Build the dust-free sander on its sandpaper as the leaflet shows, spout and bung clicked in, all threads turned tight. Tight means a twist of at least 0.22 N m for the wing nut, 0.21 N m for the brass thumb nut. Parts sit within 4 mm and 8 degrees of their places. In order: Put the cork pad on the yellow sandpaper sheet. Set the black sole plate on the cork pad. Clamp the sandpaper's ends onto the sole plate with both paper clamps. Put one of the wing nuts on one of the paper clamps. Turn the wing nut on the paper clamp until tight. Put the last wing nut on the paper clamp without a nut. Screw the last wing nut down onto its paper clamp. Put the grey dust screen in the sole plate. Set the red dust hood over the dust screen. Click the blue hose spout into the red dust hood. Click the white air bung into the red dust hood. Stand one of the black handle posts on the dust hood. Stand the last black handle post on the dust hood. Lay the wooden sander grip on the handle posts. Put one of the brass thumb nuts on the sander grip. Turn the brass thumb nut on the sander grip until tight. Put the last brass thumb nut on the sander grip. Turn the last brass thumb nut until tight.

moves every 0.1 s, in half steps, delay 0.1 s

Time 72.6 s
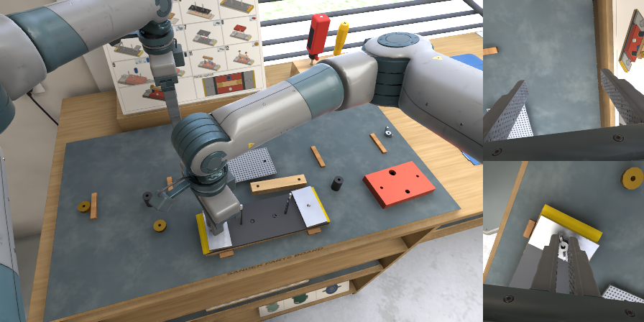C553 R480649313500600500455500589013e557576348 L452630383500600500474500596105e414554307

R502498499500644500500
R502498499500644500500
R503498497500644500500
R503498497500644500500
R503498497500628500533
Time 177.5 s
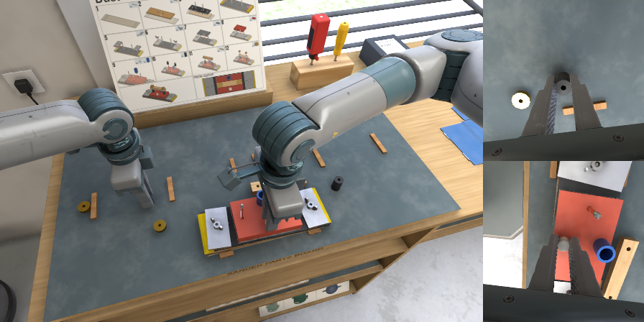C553 R509644314500600500477500597016e584576353 L439653332500600500477500597020e382562273

R502518499
R502522499
R502524499
hold
hold
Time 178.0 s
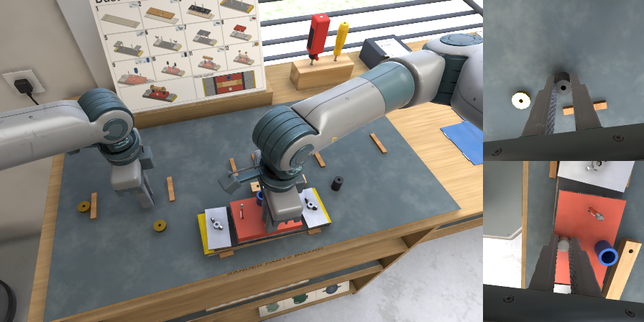C553 R509646313500600500477500597016e584578352 L439653332500600501477499597020e382562273

hold
R502508499
R502500499
R502494499
R502488499
R502486499
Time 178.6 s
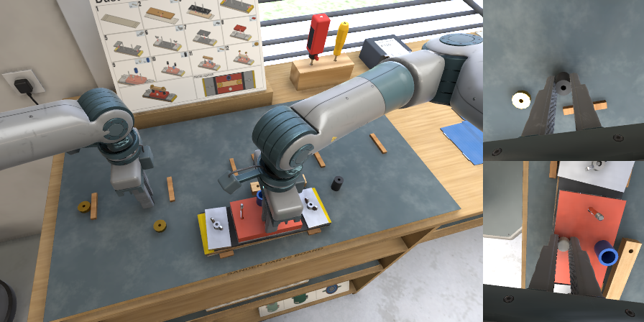C553 R509646313500600500477500597016e584578352 L439653332500600500477500597020e382562273

hold
hold
hold
hold
R502502501
R502508501
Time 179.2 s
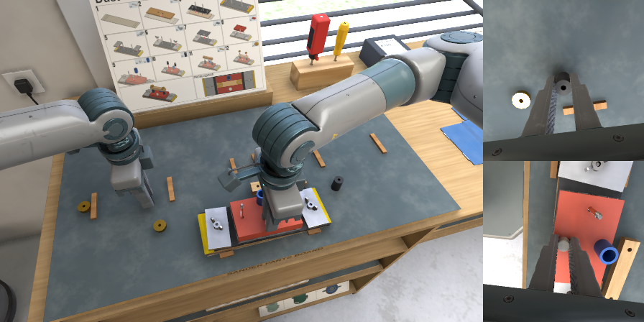C553 R509644313500600499477500597016e584577353 L439653332500600500477500597020e382562273

hold
R500504500500500500518
hold
hold
R503500497
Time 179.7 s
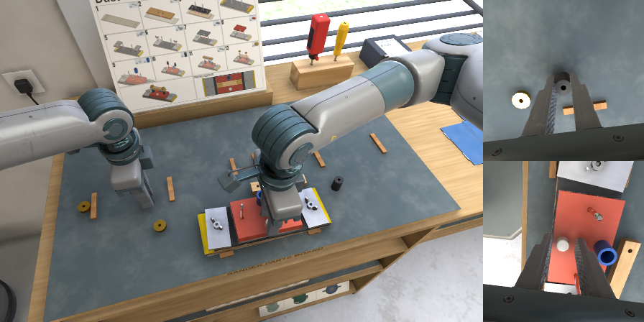C553 R508646314500600499477500597034e584578352 L439653332500600500477500597020e382562273

R503498497
R503486497
R502470499
R502442499
R504416501 L502496499
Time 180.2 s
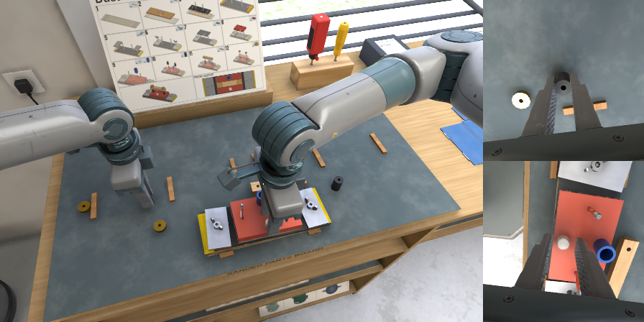C553 R508643313500600499477500597034e584577353 L439653332500600500477500597020e382562273

R510394507 L502486499
R527392516 L507470498
R562434538 L527448493
R595490560500500500503e619482496 L558432485
R620538577501500498500 L600426476e528464547
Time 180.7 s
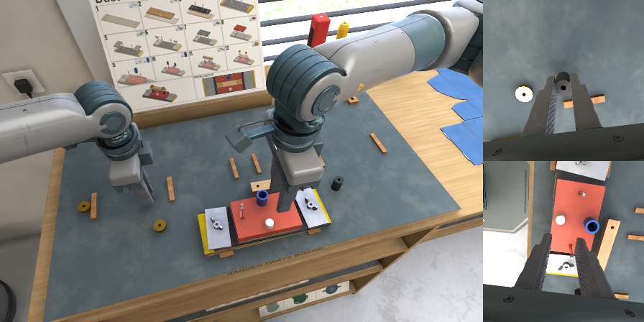C553 R514625318500600500477500597035e588564355 L441647331500600501477499597020e382560273

R628560583 L633428469
R629566581 L653432464
R623566580 L658434461
R611560572 L659432459
R595550562502500499503 L654434460e598464596
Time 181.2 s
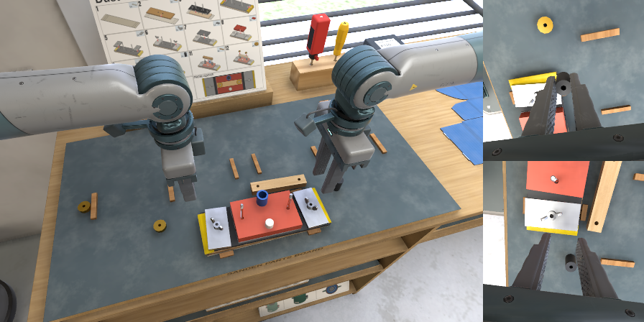C553 R540637335500600499477501597037e621568349 L470632325499600501477499597020e392554287

R571536545 L643440463e602464589
R546524529 L621452467e594470572
R523512515 L583480477e565490549
R509506505500500500503 L546506486
R500498500500500500503 L516512494
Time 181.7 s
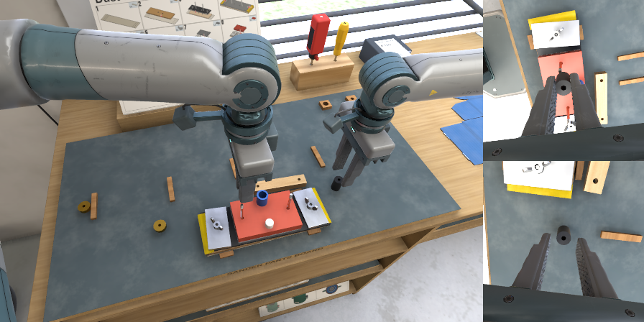C553 R553644344500600500477500597039e637570342 L496623319499600501477499597020e412547305

hold
R499498498
hold
hold
hold
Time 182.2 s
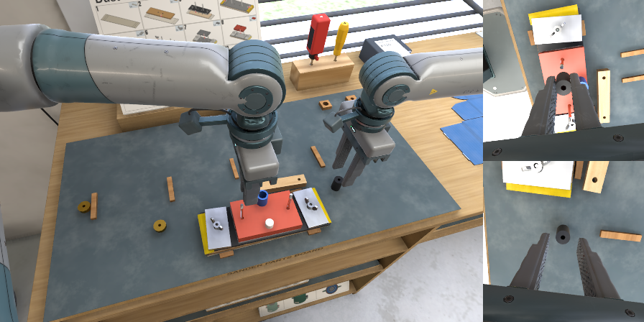C553 R553644344500600500477500597040e637569342 L497625318500600500477500597020e414548307

hold
hold
hold
R497498497
R495498496
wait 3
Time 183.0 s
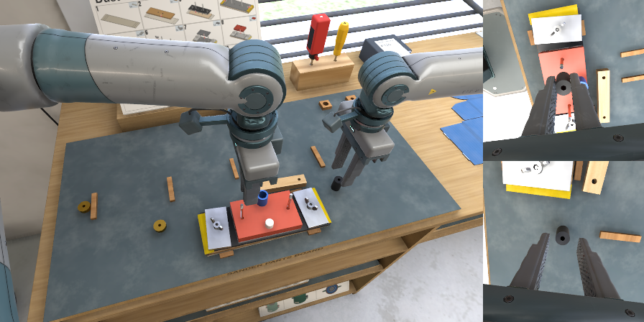C553 R552644344500600500477500597040e637569342 L497625318500600500477500597020e414548307

hold
L495502496
L489504495
L485506494
L486506492
L486506492
L488504492
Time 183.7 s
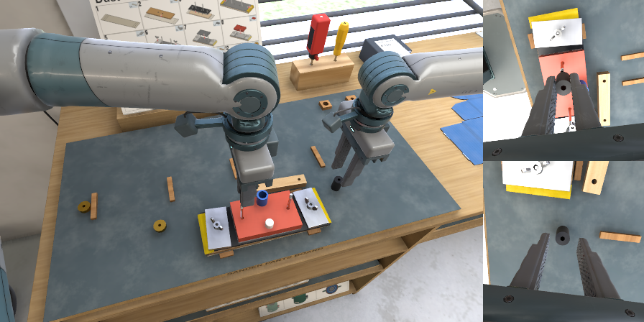C553 R552644344500600500477500597040e637569342 L496626318500600500477500597020e412549305

L491502495
L495502496
L499506498
L499510498
L499514498
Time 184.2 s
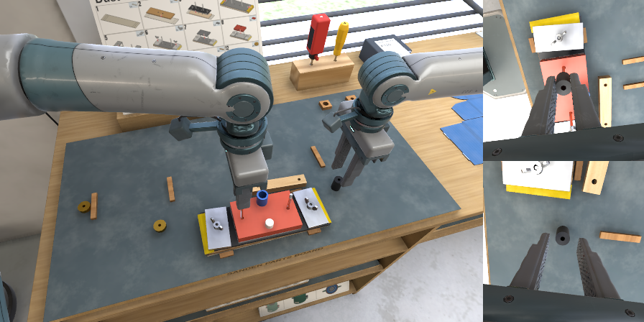C553 R552644344500600500477500597040e637569342 L494627317500600500477500597020e411550304

L499514498501500498500
L499510498
hold
hold
hold
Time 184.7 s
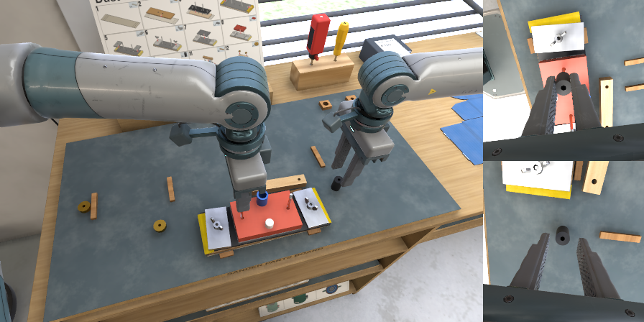C553 R552644344500600500477500597040e637569342 L494629317501600500477500597020e410552304

R499506498 L501508498
R499516496502500501500 L501520498
R497530495 L499536498
R497538495 L499548498
R497534497 L499552496
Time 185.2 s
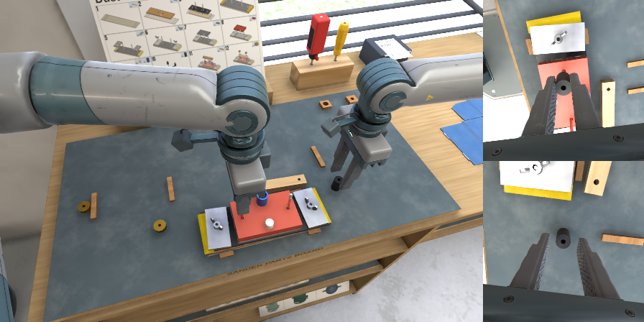C553 R552648343500600500477500597040e637571342 L494634317501600500477500597020e411554304

R499526498 L501550498
R499514498 L501538498500500500500
L501526498
L499514498
hold
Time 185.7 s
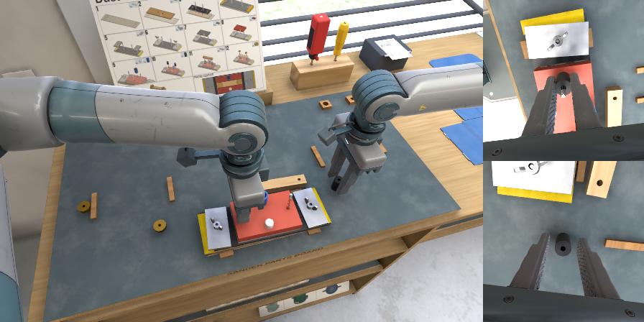C553 R552652343500600500477500597040e636574341 L494643317500600500477500597020e411561304

hold
R499498498500500500470
hold
hold
hold
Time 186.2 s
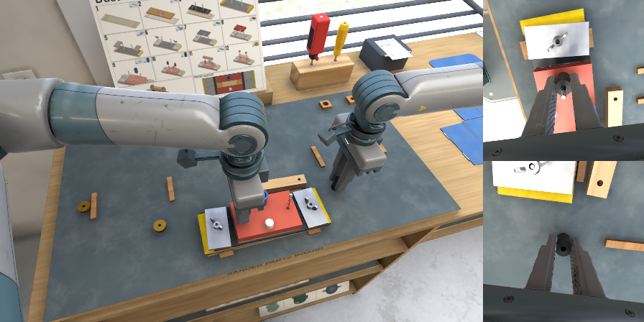C553 R552652343500600500477500597020e636574341 L494643317500600500477500597020e411561304

hold
R501498498
hold
hold
hold
L499500498500500500519
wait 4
L501488496
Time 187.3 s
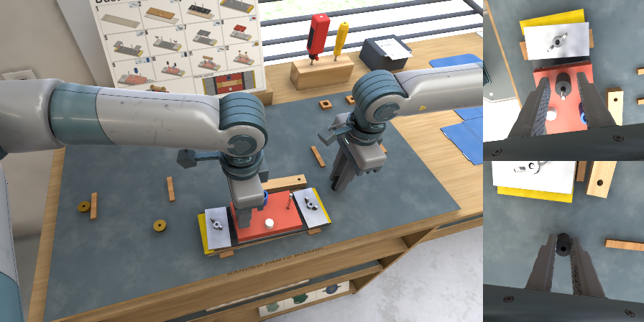C553 R552652343500600500477500597020e636574341 L494643317500600500477500597039e411562304

L501474498
L501448498
R499496498 L499424498
R499488498 L496400501e492428500
R497474497 L490394512
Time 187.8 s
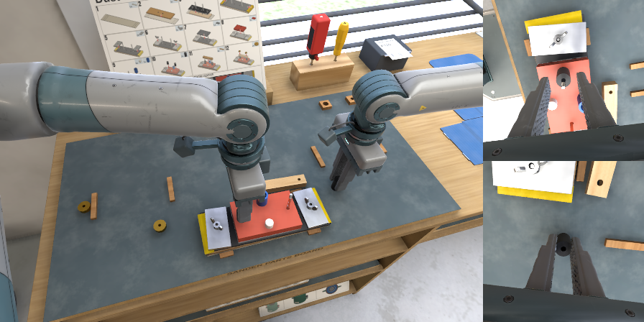C553 R552652343500600500477500597020e636574341 L494634317500600500477500597039e411557304

R488454490 L469430545500502500500
R474436480 L446478583500504500497
R446426464 L428516609
R417422448 L422530617500504500500
R400422435e387472549 L427530606
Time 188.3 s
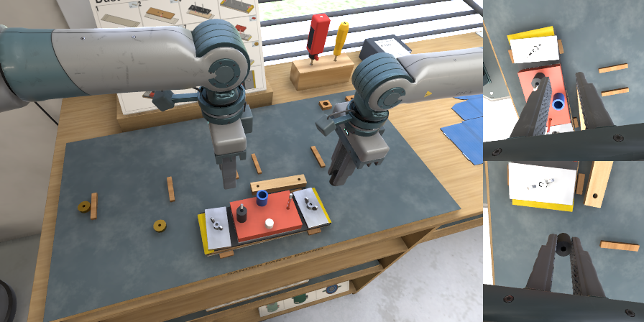C553 R546641340500600501477499597020e633570344 L485625332501600499479501598036e407548301

R397424430e377468547 L438526589
R407432433e384470538 L456520562
R422442443e397470527 L472512542504502501500
R443456459e427482517 L486506521
R464472473e452486509
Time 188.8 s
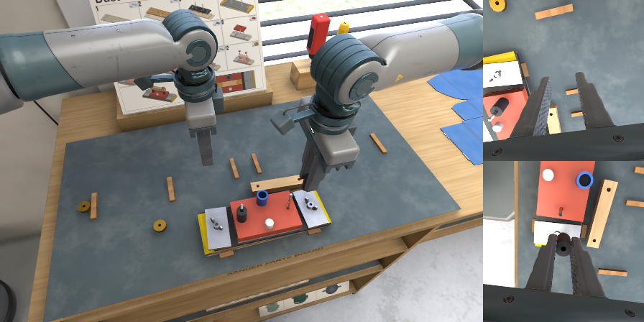C553 R527627327500600501477499597020e608564353 L474630348501600499481501598036e405552300

R481484484 L499500502
hold
hold
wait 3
L502498499
R502500499 L504498499
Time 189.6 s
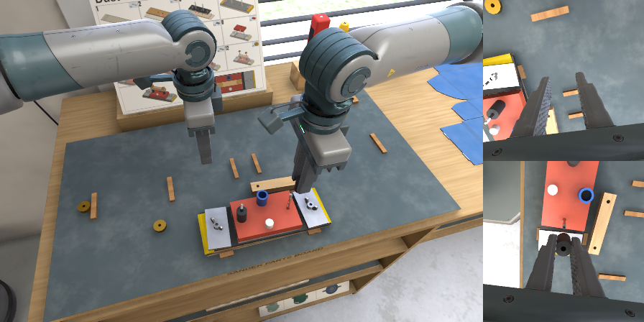C553 R523624324500600500477500597020e602562354 L474630349500600500481500598036e405552300

hold
hold
hold
hold
R491504495
R483510493
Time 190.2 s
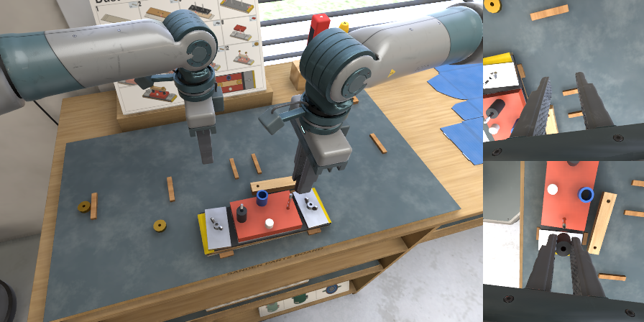C553 R523624324500600500477500597020e602562354 L474630349500600500481500598036e405552300

R477510492
R479508492
hold
R495502495499500502500
R499504496
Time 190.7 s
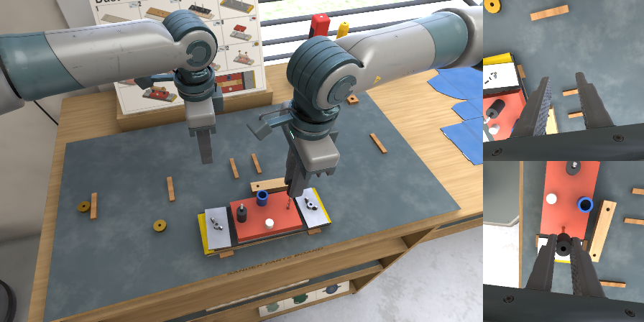C553 R519626323500600500477500597020e598563354 L474630349500600500481500598036e405552300

R501510498
R501514498
R501514498
R501510498
hold
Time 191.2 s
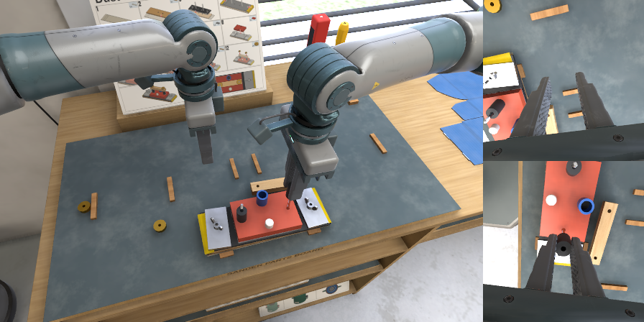C553 R519629323499600500477500597020e598565354 L474630349500600500481500598036e405552300

hold
hold
R501508498
R501518498
R501536498
R501548498
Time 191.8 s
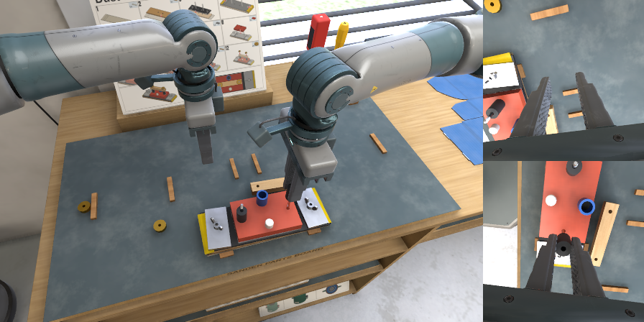C553 R519631323499600500477500597020e598567354 L474630349500600500481500598036e405552300

R501552498
R501548498
R501538498
R501528496
hold
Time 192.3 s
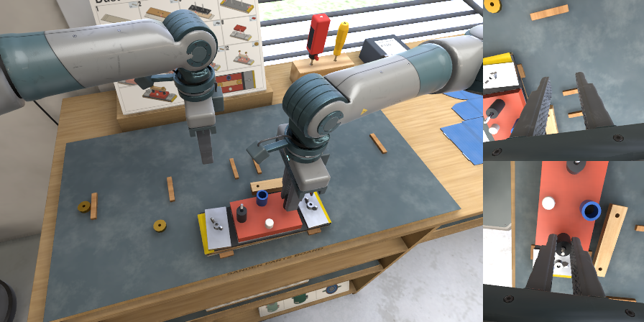C553 R519641323500600500477500597020e599574352 L474630349500600500481500598036e405552300

hold
R501500498
hold
hold
R501500498500500500519
hold
